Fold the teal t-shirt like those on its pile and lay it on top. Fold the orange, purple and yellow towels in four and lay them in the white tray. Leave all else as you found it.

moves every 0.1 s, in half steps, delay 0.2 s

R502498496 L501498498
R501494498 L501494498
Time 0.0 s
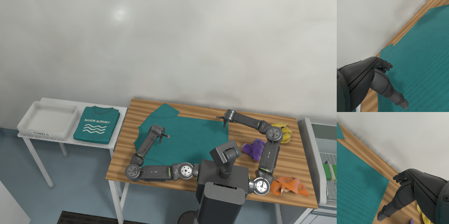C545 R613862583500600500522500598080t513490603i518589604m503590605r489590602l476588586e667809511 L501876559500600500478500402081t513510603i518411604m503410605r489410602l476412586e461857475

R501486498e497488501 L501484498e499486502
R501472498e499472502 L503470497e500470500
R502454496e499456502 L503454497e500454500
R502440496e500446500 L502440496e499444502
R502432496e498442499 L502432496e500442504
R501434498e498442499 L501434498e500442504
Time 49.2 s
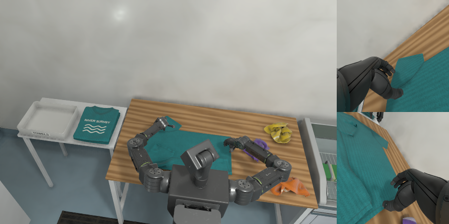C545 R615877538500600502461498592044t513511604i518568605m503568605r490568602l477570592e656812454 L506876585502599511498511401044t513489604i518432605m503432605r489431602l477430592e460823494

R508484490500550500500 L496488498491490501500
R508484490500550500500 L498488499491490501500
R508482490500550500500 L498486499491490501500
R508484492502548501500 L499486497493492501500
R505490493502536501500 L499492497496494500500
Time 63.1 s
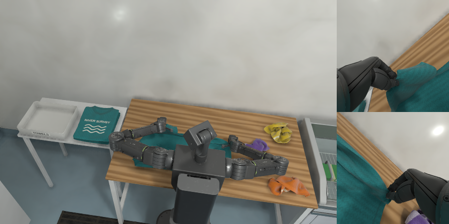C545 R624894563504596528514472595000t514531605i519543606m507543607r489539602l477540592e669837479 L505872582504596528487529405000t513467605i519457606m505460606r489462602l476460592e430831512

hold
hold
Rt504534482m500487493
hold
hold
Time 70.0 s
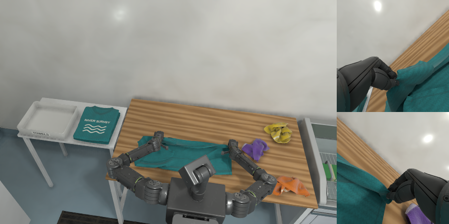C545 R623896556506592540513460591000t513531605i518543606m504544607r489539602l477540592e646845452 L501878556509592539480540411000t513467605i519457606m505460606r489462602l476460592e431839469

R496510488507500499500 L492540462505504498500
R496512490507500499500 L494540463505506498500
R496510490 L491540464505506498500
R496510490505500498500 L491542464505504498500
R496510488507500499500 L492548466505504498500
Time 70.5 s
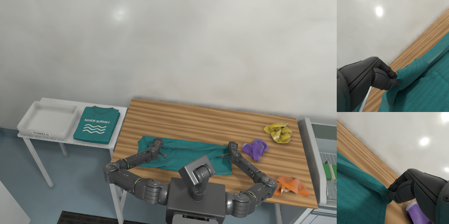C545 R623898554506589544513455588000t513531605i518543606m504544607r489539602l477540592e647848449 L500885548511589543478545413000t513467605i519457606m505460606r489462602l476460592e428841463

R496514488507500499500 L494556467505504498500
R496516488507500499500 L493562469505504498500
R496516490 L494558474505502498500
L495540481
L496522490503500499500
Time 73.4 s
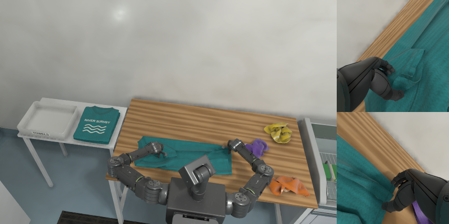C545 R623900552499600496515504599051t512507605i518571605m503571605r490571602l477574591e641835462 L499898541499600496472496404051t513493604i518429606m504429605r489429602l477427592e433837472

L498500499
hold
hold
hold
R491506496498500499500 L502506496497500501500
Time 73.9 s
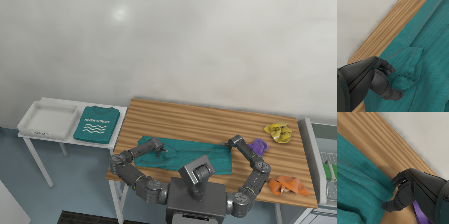C545 R622899552498599486514514598051t512507605i518571605m503571605r490571602l477574591e638834465 L499898541496599487473486405051t513493604i518429606m504429605r489429602l477427592e436837475

R485508494496500500500 L507508494496500500500
R482512492493500501500 L513510490493500501500e525500523
R482512492491500501500 L515512489493500501500
R482512492491500501500 L515512489493502501500
R482510490491500501500 L514510488493500501500
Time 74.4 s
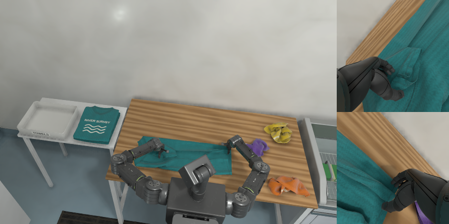C545 R621900551497599484514516598051t512507605i518571605m503571605r490571602l477574591e637834466 L500899540495599484473483405051t513493604i518429606m504429605r489429602l477427592e436837475

R485508483 L505508483
R488504476 L500506474
R491502470e526498480 L493504469
R492500468e529494477 L490502466
R492500468 L490502466
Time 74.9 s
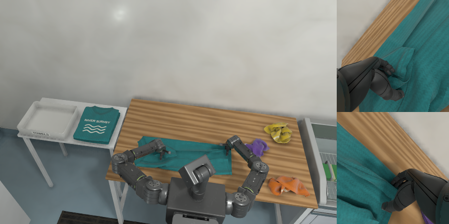C545 R618902549497598479514521597051t512507605i518571605m503571605r490571602l477574591e636835466 L503901536494598481473480406051t513493604i518429606m504429605r489429602l477427592e438837477

R493502469 L490504466
R493502469 L489504465
R493500469 L489502465
R493500469 L490502466
R493500469 L490502466
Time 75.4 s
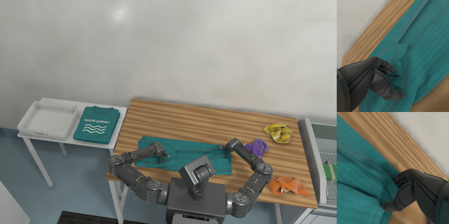C545 R617902543497598480514521597051t512507605i518571605m503571605r490571602l477574591e641834463 L501901529494598481473480406051t513493604i518429606m504429605r489429602l477427592e434837473

R493502469 L490504466
R492502468 L489504465
R492502468 L489504465
R492500468 L489502465
R493500469 L490502466
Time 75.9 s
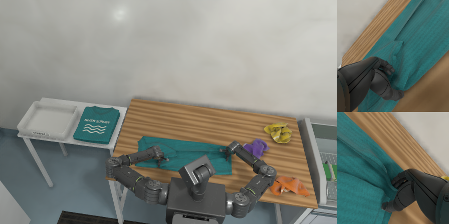C545 R617902537497598480514521597051t512507605i518571605m503571605r490571602l477574591e645833459 L500901523495598481473480406051t513493604i518429606m504429605r489429602l477427592e430836469

R491496470 L490498468
R485476474504500500500 L483478473503502499500
R476450479509500499500 L475454481508502497500
R470430483512498498500 L469436487510500496500
R467420486512498496500e527466477 L466428488512500496500
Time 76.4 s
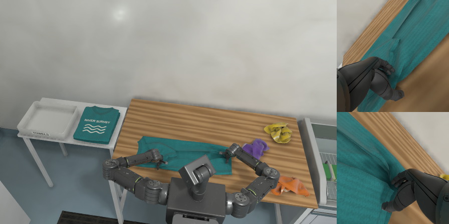C545 R615900531497598481514519597051t512507605i518571605m503571605r490571602l477574591e648833455 L498899516495598482473481406051t513493604i518429606m504429605r489429602l477427592e427835465

R467418486514500497500 L465424490512500496500
R469422487512500498500 L469428491512500496500
R476444490509500499500 L477450493
R485470494 L487474495505500498500
hold
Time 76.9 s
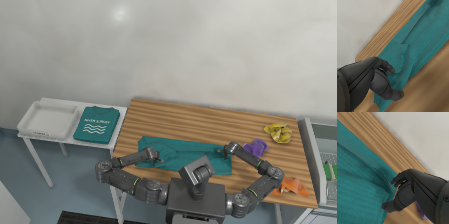C545 R609884529499600490514510598051t512507605i518571605m503571605r490571602l477574591e651827453 L492884515497599490472490404051t513493604i518429606m504429605r489429602l477427592e420828457

hold
L496502500
hold
R490502494500492500500 L507502505500506500500
R476504486502478501500 L531504515501514498500e529514549
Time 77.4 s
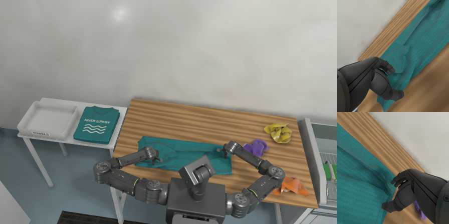C545 R608882529499600491514509599051t512507605i518571605m503571605r490571602l477574591e652826453 L491882514498600492472492404051t513493604i518429606m504429605r489429602l477427592e418826455

R464506476502464501500 L551506523501522498500e540520564
R458506472502456501500 L564508529501526498500e546524571
R454506470503452503500 L568508530503528497500e554520574
R452506469503452503500 L568508530503530497500e555522571
R452506469503450503500 L568506530503530497500
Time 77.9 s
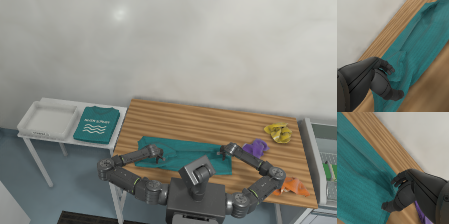C545 R603883526500600492495508600051t512507605i518571605m503571605r490571602l477574591e653826452 L499882518497600492461492408051t513493604i518429606m504429605r489429602l477427592e422828461

R454506470503450503500 L567506532503530497500
R454506470503452503500 L567506532503528497500
R454506470502452501500 L567508532503528497500
R452506469502452501500 L568508530503530497500
R450506468501452503500 L568508530503530497500
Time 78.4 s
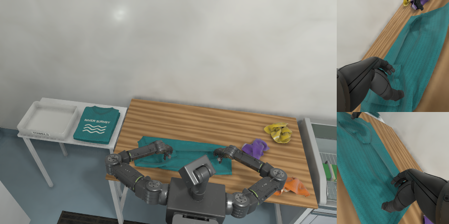C545 R594884520500600495461505592051t512507605i518571605m503571605r490571602l477574591e654827450 L513883525498600495443494418051t513493604i518429606m504429605r489429602l477427592e430831471

R452506469503452503500 L568506530503530497500
R453506467503452503500 L568506530502528496500
R455506468503450503500 L567506532503528497500
R453506467501450503500e504498495 L567506532503528497500
R452506469501452503500e500500500 L568506530503530497500
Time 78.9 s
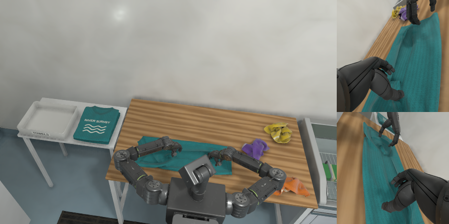C545 R585885514500600497432503573051t512507605i518571605m503571605r490571602l477574591e653827451 L528885532498600497427496432051t513493604i518429606m504429605r489429602l477427592e441834480

R452506469502452501500e499500502 L568506530503530497500
R452506469504452502500 L568506530503528497500
R452506469503452503500 L569506533504528495500e593502541
R452506469503452503500 L569506531504528495500
R454506470501452503500 L568506530503530497500
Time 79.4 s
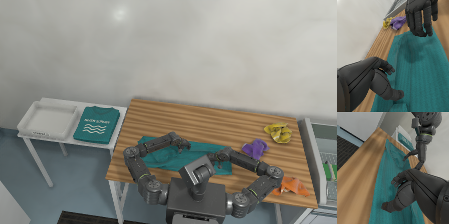C545 R577886508500600499411501546051t512507605i518571605m503571605r490571602l477574591e651827454 L542886539499600498415499448051t513493604i518429606m504429605r489429602l477427592e454836488

R452508469501450503500 L568506530503530497500
R452508469501450503500 L567506532503528497500
R461506475503458503500 L555506525502524496500
R475502483502474501500 L533504514
hold
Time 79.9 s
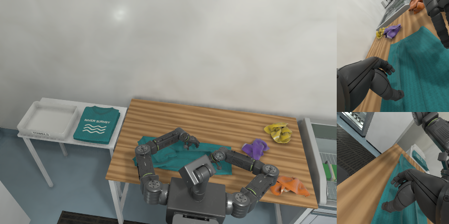C545 R568887502498600500401498513051t512507605i518571605m503571605r490571602l477574591e647830458 L557887546501600500406501467051t513493604i518429606m504429605r489429602l477427592e470837493

hold
hold
hold
B501499499
B506494490
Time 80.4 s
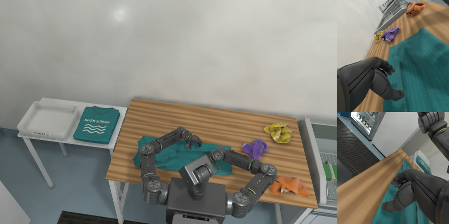C545 R566887501498600500400498505051t512507605i518571605m503571605r490571602l477574591e645831460 L560887547502600500404502471051t513493604i518429606m504429605r489429602l477427592e476838494

B516485473
R502504501 B527475456
L509506504 B535468444
B537465440
B535467442
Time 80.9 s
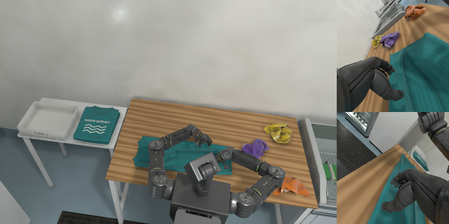C545 R584887504498600500401498515051t512507605i518571605m503571605r490571602l477574591e656831457 L583887551503600500402503480051t513493604i518429606m504429605r489429602l477427592e491838504

B530473452
B520482467
B508492485
hold
hold
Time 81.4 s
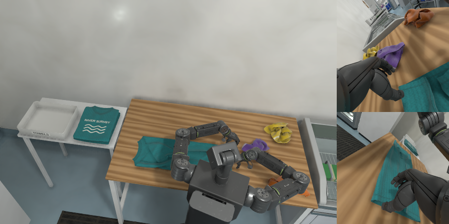C545 R620887508498600500405498532051t512507605i518571605m503571605r490571602l477574591e685831445 L627888554502600499400502498051t513493604i518429606m504429605r489429602l477427592e530837525

L493502501
hold
hold
hold
hold
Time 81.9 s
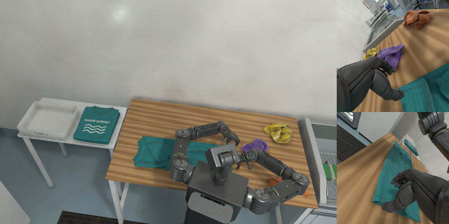C545 R619887508498600500405498532051t512507605i518571605m503571605r490571602l477574591e686831444 L626887553502600499400502498051t513493604i518429606m504429605r489429602l477427592e531837525

hold
hold
hold
hold
hold
